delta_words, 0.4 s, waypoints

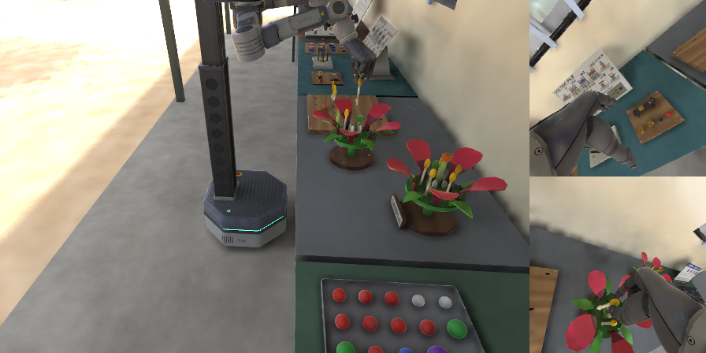R 324 405 1127, 0 100 1, 81 1 -58, 3, tips 15 33 124, 16 57 126, 6 45 63, -10 42 56, -22 41 51. L 266 407 1946, -1 100 0, -100 -1 8, 96, tips 15 12 123, 21 -106 124, 4 -106 125, -13 -107 122, -28 -104 102. Base. Camera 1519, -1 58 81, 100 2 0

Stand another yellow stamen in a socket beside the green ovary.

R right 2 down 66 near 36 cw 2 close 3t502512496i502489496r500500500l500500500 L up 1 tipaway 0 B500500500
